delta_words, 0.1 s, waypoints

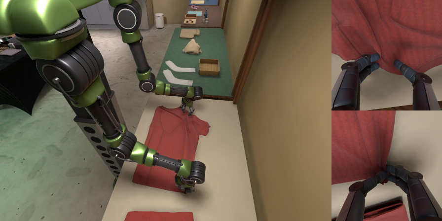R 69 920 288, 15 99 -3, 97 -16 -18, 0, tips 0 -6 142, 12 7 145, -12 7 144. L 126 930 863, 2 100 -1, -86 2 52, 30, tips 0 24 146, 12 -24 147, -12 -24 147. Base. Camera 1748, -3 72 69, 100 5 0

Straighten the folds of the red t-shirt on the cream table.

R right 0 tipaway 0t500514493i500487494m500487494 L down 3 away 1 tipaway 0 open 1t500500500i500500500m500500500 B501500500
